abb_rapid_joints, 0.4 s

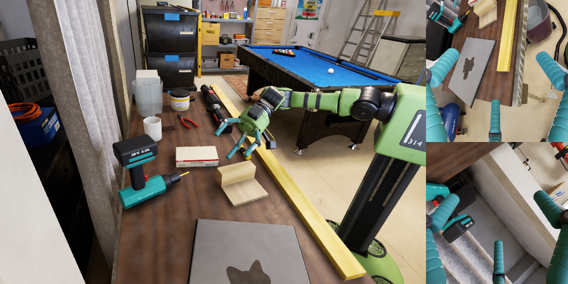R joints -22 78 39 109 57 -49 40, 543 -521 227, 89 -16 -42, 26 95 17, 100. L joints 76 30 -43 80 -61 90 -62, 495 35 280, -19 -85 -49, -92 33 -22, 102. Torso joints 632. Camera 1042 -301 581, -75 -41 -52, -51 86 5
T_ROB_R: MoveAbsJ [-22.2,78.3,38.8,109.2,56.9,-48.8,40.0], vmax, fine, tool0;
T_ROB_R: g_MoveTo 99.5;
T_ROB_L: MoveAbsJ [75.7,30.4,-42.5,80.3,-60.7,89.5,-62.0], vmax, fine, tool0;
T_ROB_L: g_MoveTo 102.0;
Set_torso [632.4];

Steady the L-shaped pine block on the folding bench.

T_ROB_R: MoveAbsJ [-22.7,77.3,46.3,110.8,64.7,-74.0,38.5], vmax, fine, tool0;
T_ROB_R: g_MoveTo 90.0;
